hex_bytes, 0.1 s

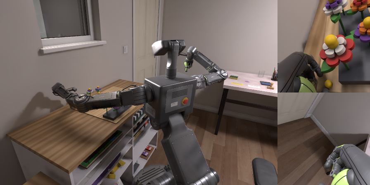R 429 401 1428, 0 100 0, 17 0 99, 19, tips 17 23 106, 17 71 108, 6 43 74, -10 40 66, -21 39 60. L -501 608 1129, 13 99 -1, -3 0 -100, 14, tips 17 -27 106, 17 -67 107, 6 -44 74, -10 -40 66, -21 -39 60. Base. Camera 637, 0 40 92, 100 -1 0

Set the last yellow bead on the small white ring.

800800800800800800CDD8008008008008008008008008008008008008008008008017F681C7FF80080EDB1800800800800800800800800800800800800800800800800800800
